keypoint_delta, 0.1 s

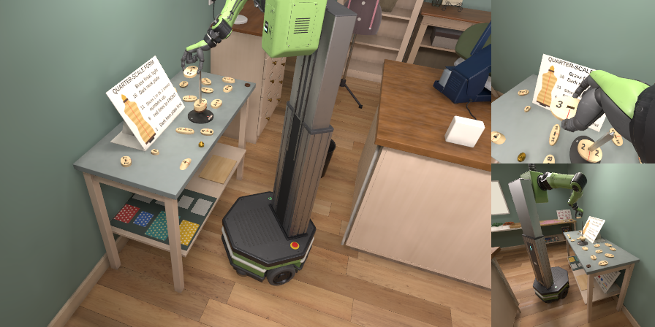R -199 721 1512, -14 91 -40, -97 -5 23, 34, tips 16 13 125, 15 79 125, 6 44 63, -10 43 56. Base. Camera 1811, 4 64 77, 100 -6 0

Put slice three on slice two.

R500500500485499503514500496t501513499i501488498m500501500r500500500 B500500449
